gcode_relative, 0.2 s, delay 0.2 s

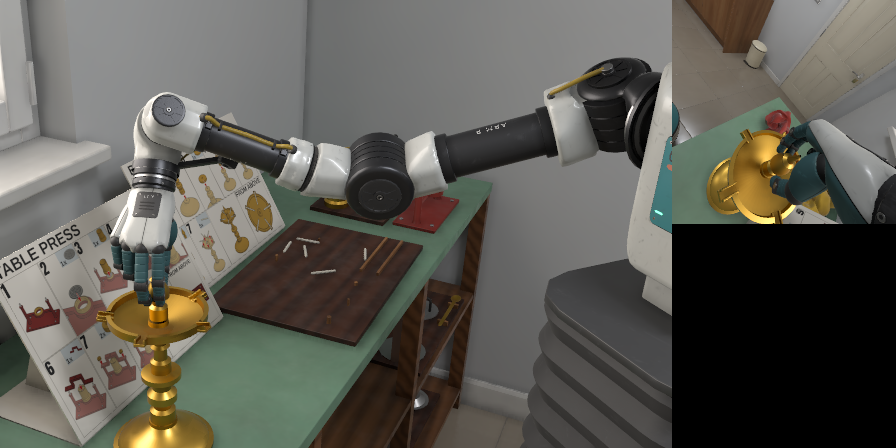R 571 -419 268, 0 0 -100, 49 87 0, 33, tips 15 23 124, 24 71 125, 6 71 126, -10 41 66, -22 39 60. Base. Camera 811 572 834, -42 -81 -41, -90 44 5

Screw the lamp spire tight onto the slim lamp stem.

G91 G1 X0.4 Y0.0 Z-0.1 A0.1 B0.1 C-2.5 S24.4
M100 (thumb) -0.1 4.1 1.0
M100 (index) 0.2 -3.3 0.9
M100 (middle) 0.0 -5.1 0.0
